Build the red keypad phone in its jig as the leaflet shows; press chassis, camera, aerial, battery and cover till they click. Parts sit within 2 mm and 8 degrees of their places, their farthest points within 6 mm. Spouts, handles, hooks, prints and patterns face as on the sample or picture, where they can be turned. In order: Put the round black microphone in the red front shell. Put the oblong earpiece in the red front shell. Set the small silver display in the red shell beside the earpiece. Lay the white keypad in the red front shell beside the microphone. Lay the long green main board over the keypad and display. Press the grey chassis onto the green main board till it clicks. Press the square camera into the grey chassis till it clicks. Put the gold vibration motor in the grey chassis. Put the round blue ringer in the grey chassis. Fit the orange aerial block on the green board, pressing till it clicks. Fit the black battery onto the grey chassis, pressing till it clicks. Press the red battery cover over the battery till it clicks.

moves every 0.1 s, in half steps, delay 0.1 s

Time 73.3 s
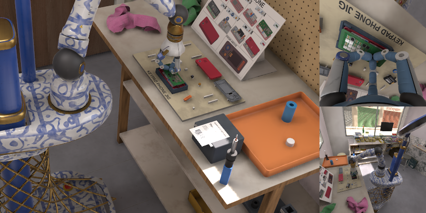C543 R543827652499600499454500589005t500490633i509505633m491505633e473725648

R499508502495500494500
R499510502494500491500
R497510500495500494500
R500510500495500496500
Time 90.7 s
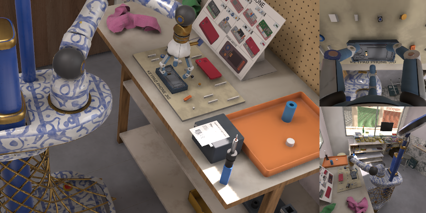C543 R549824648498600500494500400070t500458647i537522647m463521646e478763685

hold
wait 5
Rt500498501i502501501m499501501
Rt500488503i510505503m491506503
Rt500477503i522512503m479513503
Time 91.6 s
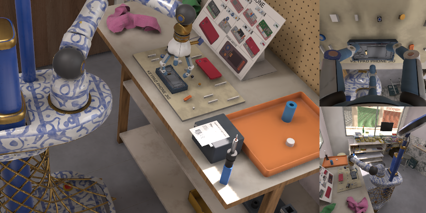C543 R549824648498600500494500400077t500454648i540523648m460523648e478762685

Rt500466499i528516499m472517500
Rt500475498i524514497m476514497
Rt500484497
Rt500493498
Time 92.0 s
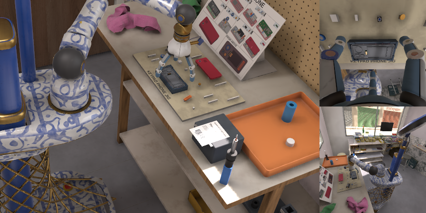C543 R549824648498600500494500400142t500420648i570540647m431540647e478762685

Ri501501499
Rt500500499
Rt500509500i495497500m505497500
R502500501500498500500t500513500i491495500m510494500
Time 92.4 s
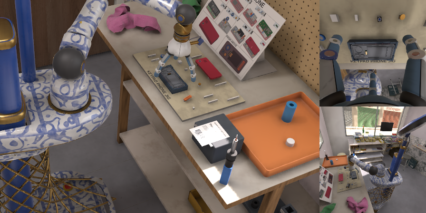C543 R549824648498600500494500400142t500420647i569540647m431540647e478762685

R504500501500496500500t500512500i490494500m510494500
R506500502500492500500t500508500i491495500m509494500
R509500502500488500500t500506500i491495500m510494500
R512500504501486498500t500504500i491495500m510494500
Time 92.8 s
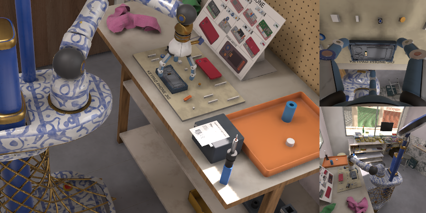C543 R550824649497600500500500400115t500434647i557533647m444532647e478762685

R515500504501484498500t500505500i491495500m510494500
R516498505500480500500t500506500i491495500m510494500e512502497
R519498504500478500500t500508500i491494500m510494500
R522500507501474498500t500508500i490494500m510494498
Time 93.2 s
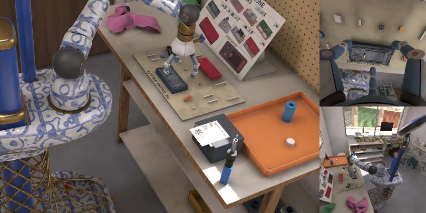C543 R554824650498600500514500401092t500441647i546527647m456525647e481762684

R525500506501472498500t500508500i490494497m510494494
R525500506501470498500t500508500i490494493m510494490
R525500506501470498500t500508500i490494489m511494488
R525500506501470498500t500510496i490494488m510495491
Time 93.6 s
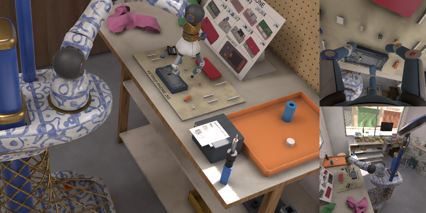C543 R559824651499600500534501406064t500452647i533519640m470517637e484761682

R525500506501470498500t500512491i490495492m509495495
R525502506501472498500t500512489i491495497m508495499
R522506507500474500500t500512490i491495499m510494500
R522508507500476500500t500510494i490494500m504498500
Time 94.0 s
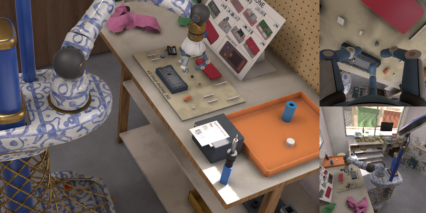C543 R564825652499600501553501415037t500467636i521512633m481511633e488760680

R518510506501478498500t500507497i495497500m505497500
R513514502501482498500t500505499i496497500
R509516502501490498500t500504500
R504514501500496500500t500504500
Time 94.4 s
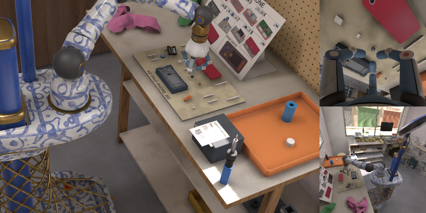C543 R567827653500600501563501422023t500475633i515508633m485509633e490761679

R500510500t500507500i499500500
R500506500
R500504500t500505500
Rt500501499i497498498m503498498
